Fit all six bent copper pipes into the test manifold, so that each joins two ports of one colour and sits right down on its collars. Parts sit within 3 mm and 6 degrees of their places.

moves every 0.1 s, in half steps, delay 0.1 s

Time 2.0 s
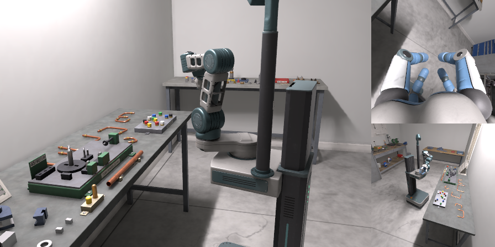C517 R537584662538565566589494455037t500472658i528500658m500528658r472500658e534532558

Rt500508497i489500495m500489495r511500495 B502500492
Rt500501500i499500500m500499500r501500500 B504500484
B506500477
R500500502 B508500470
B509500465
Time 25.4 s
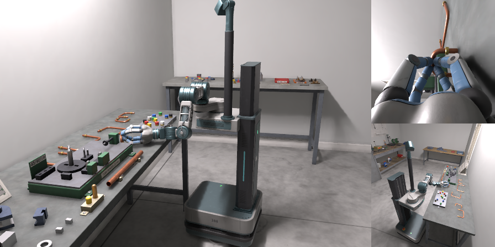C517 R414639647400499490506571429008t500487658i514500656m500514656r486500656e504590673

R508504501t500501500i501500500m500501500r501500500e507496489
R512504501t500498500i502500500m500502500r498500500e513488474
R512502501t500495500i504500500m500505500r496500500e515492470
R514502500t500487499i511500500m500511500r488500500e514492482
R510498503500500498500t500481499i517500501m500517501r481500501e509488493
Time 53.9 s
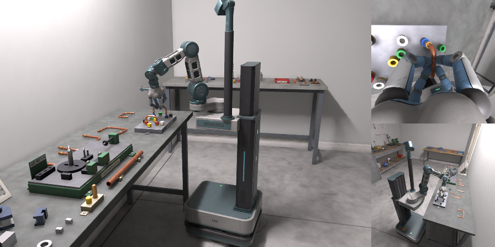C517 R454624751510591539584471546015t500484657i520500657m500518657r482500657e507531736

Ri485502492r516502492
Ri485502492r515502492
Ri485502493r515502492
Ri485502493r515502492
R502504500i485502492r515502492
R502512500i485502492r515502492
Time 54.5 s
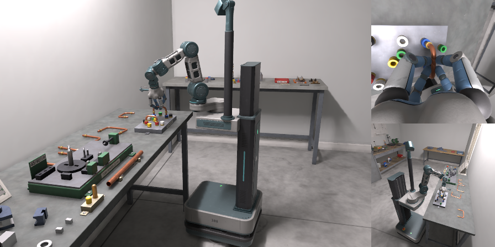C517 R454625751510591539584471546015t500484657i520500656m500518657r483500656e507531736

R502520500i485502492r515502492
R504524500i485502493r514502493
R506524499i485502493r513502494
R502512500t500506497m500490495r510500495
R500502500498500500500
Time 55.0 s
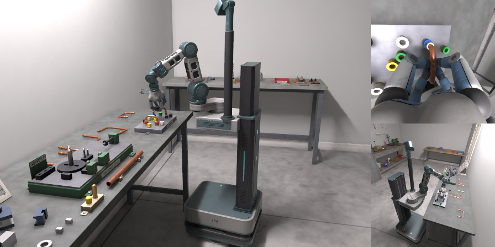C517 R454629751510591539584471546001t500489654i512500653m500510653r489500653e505532735

Rt500498504i504500505m500504505r497500504
Rt500493503
Ri502500503m500502503r499500503
Ri497500501m500497501r503500501
R500500500i495500500m500495500r499500500
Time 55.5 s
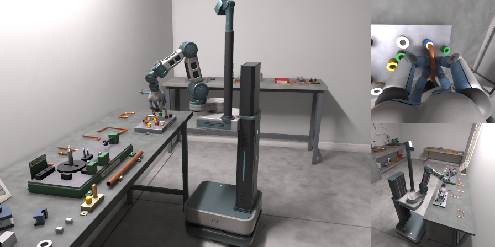C517 R454629751510592539584472546011t500483657i515500657m500514657r486500657e505532735

R500502500i498500500m500500499r499500500
R500504500t500504499i494500496m500493496r508500496
R500502500t500508496i488500492m500487492r515500492
Rt500511494i484500489m500482489r519500489
Rt500508496i485500491r517500490
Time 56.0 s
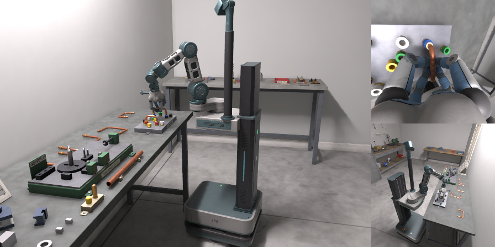C517 R454630751510592539584472546005t500486655i511500656m500510656r489500656e505532735

Rm500484491
Rt500503499i493500497m500492496r508500496
R500496498t500499500i501500500m500501500r499500500
R500494498t500497500i502500500m500502500r497500500
R500494498t500496500i504500500m500504500r496500500
R499484494t500488501i512500500m500513500r488500500
R496468486t500485501i515500500m500516500r485500500
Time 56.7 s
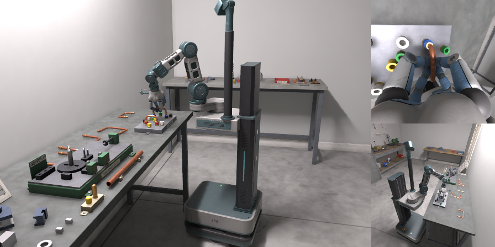C517 R454629751510592539584472546010t500484655i514500656m500513657r487500657e505532735

R496450482t500485501i515500500m500516500r485500500
R496442484t500495501i508500500r490500500
R497452490t500502501i501500501m500502501r498500501
Rm500498501
R500496500r503500500
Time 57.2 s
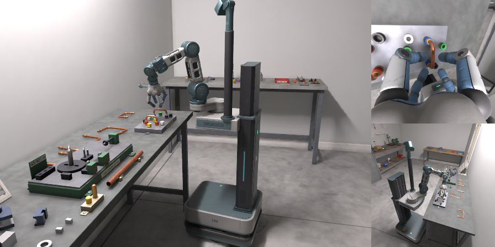C517 R453617747509592538584472546042t500470657i530500657m500531657r470500657e508531735

Rm500498500r502500500
Ri499500500
B498500504
B492500517
B484499535
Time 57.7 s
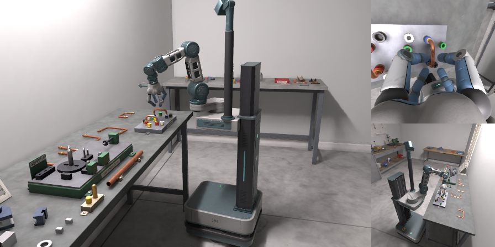C517 R454617746510592539584472547037t500472657i528500657m500528658r473500657e508531734

R504498496 B476499552
R504498496 B472498560
B471498562
B472499557
B477499546
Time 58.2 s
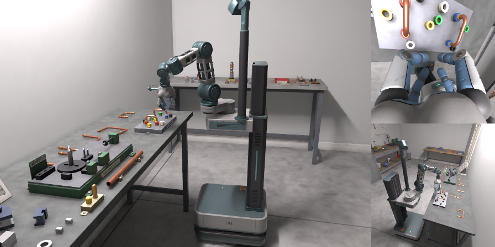C517 R473617718501592540572472563037t500472657i527500657m500528658r473500657e526531719

B484499534
B492500517
R496500504500500500500 B504500498
B520500485
R494502503 B535499475
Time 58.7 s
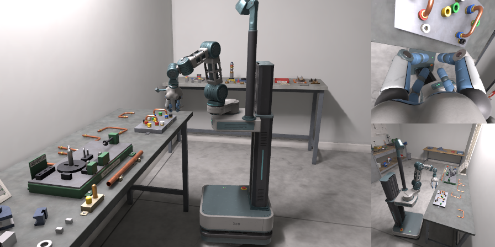C517 R480616710497592540567472569036t500472657i527500657m500528658r473500657e536531713

B545499469
R496502502 B548498469
B542499473
B531499481
R506496495 B515500492
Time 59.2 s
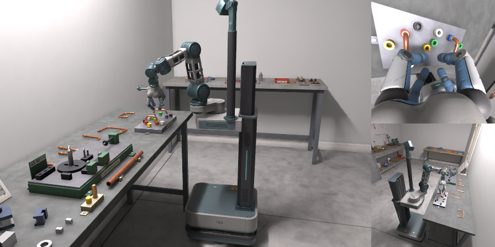C517 R451617726503592540574471561036t500472657i527500657m500528658r473500657e510531722

hold
R506498497
hold
hold
hold
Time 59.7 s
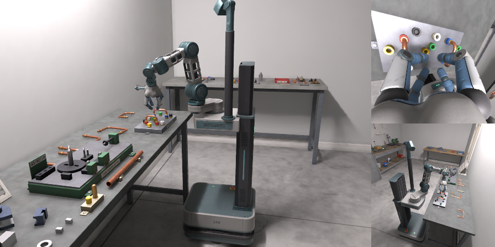C517 R450617727503592540575472560036t500472657i527500657m500528658r473500657e506531724

hold
hold
R479500524496488500500
R457498549492474501500
R441498569490464501500
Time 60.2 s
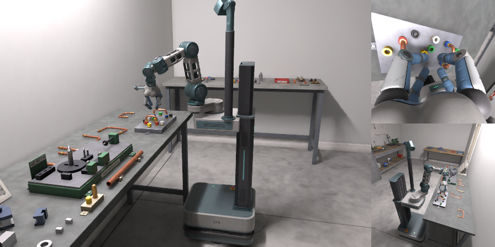C517 R447617730500592539571473565036t500472657i527500657m500528658r473500657e505531725

R432500578490456503500
R425500585490452505500
R421500589493450507500
R420502591495450509500
R419502589495450511500
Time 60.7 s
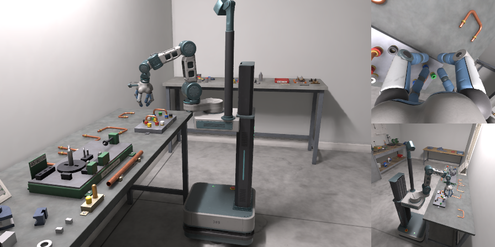C517 R427617752483595528538480590036t500472657i527500657m500528658r473500657e503530739

R419504589497450510500
R420506591499450512500
R420508591502450514500
R420510591504450514500
R419512589507452511500
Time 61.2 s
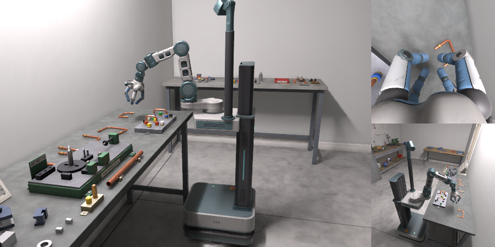C517 R405619775464592516496482598036t500472657i527500657m500528658r473500657e495531755

R421518585511454507500
R428526576512458503500
R437534567512466501500
R457542545510478499500
R476548523506486499500
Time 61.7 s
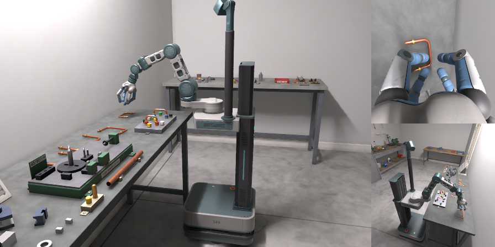C517 R386626796457590510461472588036t500472657i527500657m500528658r473500657e478536771

R489534509
R496516504502498502500
hold
hold
hold
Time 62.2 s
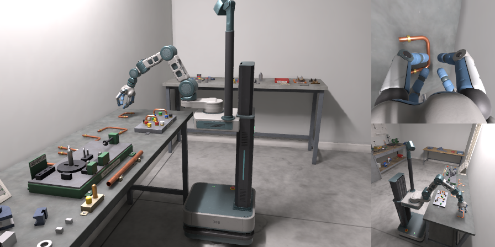C517 R384631798457590510457470585036t500472657i527500657m500528658r473500657e473539775

hold
R492508501497500488500
R486518502493500475500
R480526502492500465500
R480528502492500463500
R480528502492500465500
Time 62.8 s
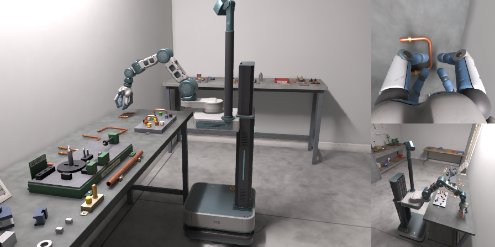C517 R382635798472596506453480586036t500472657i527500657m500528658r473500657e464545777

R482532502493500469500
R486538502493500475500
R490542503496500482500
R494538503499500490500
R498532500
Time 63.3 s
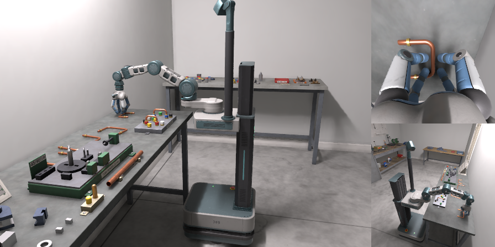C517 R379645799499600500450499587036t500472657i527500657m500528658r473500657e448565782

R500518498
hold
hold
Rt500505500i496500500m500495500r505500500
hold
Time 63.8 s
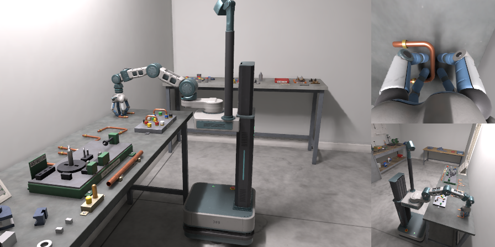C517 R378648799500600500451500587036t500473657i527500657m500528657r473500657e447568782

Ri496500500m500495500r505500500
Rt500505500i496500500m500495500r505500500
Ri496500500m500495500r505500500
Rt500505500i496500500m500495500r505500500
Rt500505500i496500500m500495500r505500500
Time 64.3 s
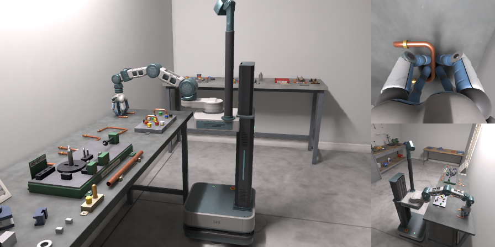C517 R378648799500600500451500587021t500480657i521500657m500520657r480500657e447568782

Rt500500501i496500500m500501500r501500500
Rt500504498i493500497m500492497r508500497
Rt500515491i477500486m500476486r524500486
Rt500524484i464500474m500463473r537500473
Rt500524484i464500474m500463472r537500472
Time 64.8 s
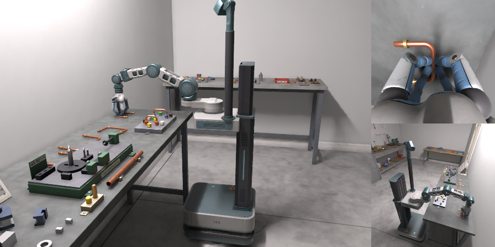C517 R378648799500600500451500587011t500486655i515500655m500515656r485500656e447568782

Rt500519488i470500479m500469478r531500477
Rt500520487i469500478m500468477r532500476
Rt500521487i469500477m500467476r533500475
Rt500521486i468500476m500467475r534500474
Rt500522486i467500475m500466474r534500473
hold
R500496500
R500476500
R500450500500500504500t500522485i466500474m500465473r535500472
R502428500499498510500
R502422500500498520500
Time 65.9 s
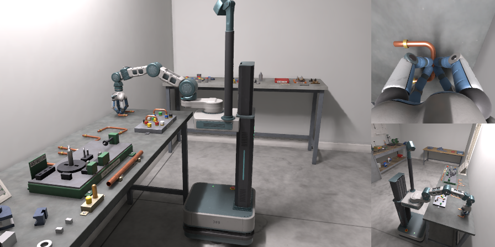C517 R378643799499600501451499587008t500487655i514500655m500514655r487500655e448565781

R502430502503498530500
R502446502504496536500
R502462500504494540500
R502474502505494542500
R502480500505494542500
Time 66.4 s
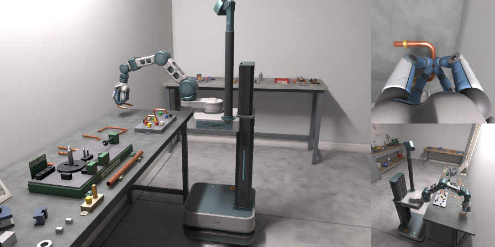C517 R378627799471596503450483585008t500487655i514500655m500514655r487500655e464546779

R502488500505496542500
R500494500504496540500
R500496500506496540500
R500498500506496540500
R500500500506496540500
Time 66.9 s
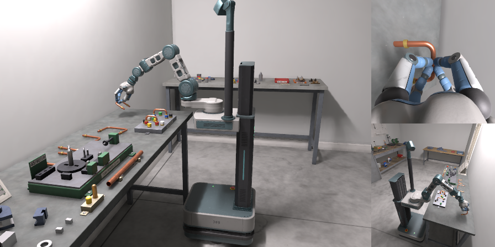C517 R377624799437578505457460581008t500487655i514500655m500514655r487500655e477537777

R498502502506498538500
R496504502506498538500
R496506500506496538500
R496508500506496536500
R496508500506498536500
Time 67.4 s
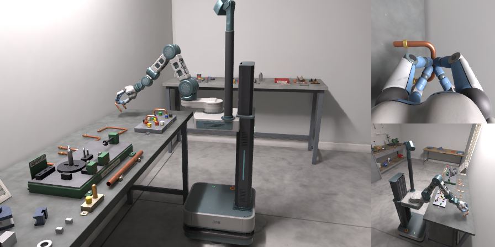C517 R376624799414551506472443577008t500487655i514500655m500514655r487500655e477537781

R496510500506498536500
R494512501506498538500
R494514505506500536500
R495516507507500531500
R496518504505500526500
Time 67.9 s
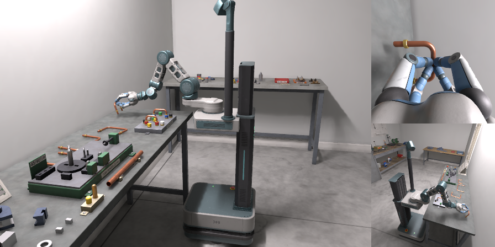C517 R374626799402520508492433574008t500487655i514500655m500514655r487500655e464550795

R496520502505500524500
R498524496504498518500
R500528496501498512500
R500520498
R500510498
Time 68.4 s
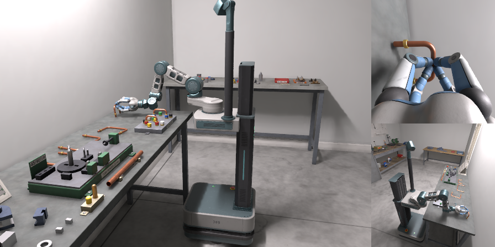C517 R374632800400502508505429571008t500487655i514500655m500514655r487500655e458568804

hold
hold
R504504500500498500500i467500474m500466473r534500473
R508504499t500513491i477500484m500476483r523500483
R512504499t500495499i499500497m500499496r500500496
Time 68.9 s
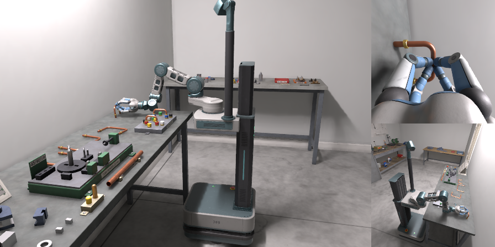C517 R374633799400500508506429570008t500487655i514500655m500514655r487500655e458570805

R512504499t500482503i516500503m500517502r483500502
R512504499500500498500t500480504i520500504m500520503r480500503
R510502499500500498500i520500504m500520504r481500504
R506496499499500492500t500495501i509500502m500509502r491500502
R506494499498500486500i502500500m500502501
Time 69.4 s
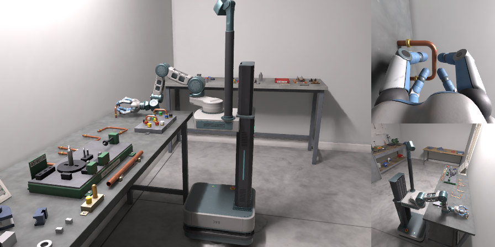C517 R377634799400501508505429571044t500468658i531500658m500531657r470500657e460570806

R504494498498500482500m500499500r501500500
R502492498498502480500r501500500
R500492498500502480500
R500492496500502478500
R500490498497502474500
